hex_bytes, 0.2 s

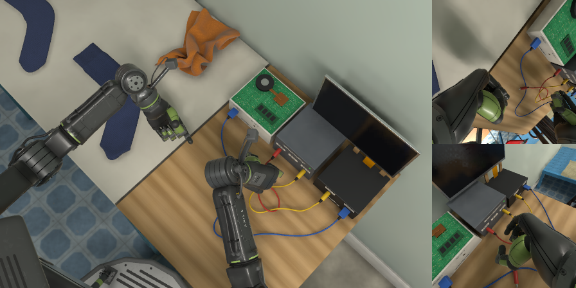R 123 1212 417, 3 79 61, 87 27 -40, 14, tips 17 26 107, 17 67 108, 6 44 75, -10 40 66, -22 39 59. L -69 1198 469, 61 26 -75, -2 -94 -35, 0, tips 21 -44 80, 17 -48 125, 6 -44 74, -10 -40 66, -22 -39 59. Base. Camera 1294, 0 93 36, 100 0 0

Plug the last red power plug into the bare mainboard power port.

7C67B97E98B4750671DAE8008008008008008008008008008008008008008008007CD7D38077E98037D5FFF800800800800800800800800800800800800800800800800800800
